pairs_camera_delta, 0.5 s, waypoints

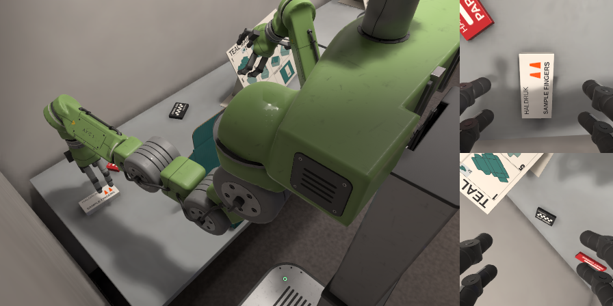R 49 -301 1038, -47 20 86, 2 98 -22, 86, tips 18 -51 147, 18 51 147, -18 51 147, -18 -51 147. L -414 71 1020, 3 69 73, 67 53 -53, 90, tips 19 53 147, 18 -53 147, -18 -53 147, -18 53 147. Base. Camera 893, -2 -68 -73

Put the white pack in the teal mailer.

R: position x=+2 y=+0 z=-2 rotation rx=+0.1 ry=-0.1 rz=+0.1 grip=-1 thumb thumb_x=+0 thumb_y=+0 thumb_z=+0 index index_x=+0 index_y=+0 index_z=+0 middle middle_x=+0 middle_y=+0 middle_z=+0 ring ring_x=+0 ring_y=+0 ring_z=+0 | L: position x=-5 y=+26 z=+15 rotation rx=+0.1 ry=-0.4 rz=-0.3 grip=-9 thumb thumb_x=+0 thumb_y=-6 thumb_z=+0 index index_x=+0 index_y=+4 index_z=+0 middle middle_x=+0 middle_y=+4 middle_z=+0 ring ring_x=+0 ring_y=-5 ring_z=+0
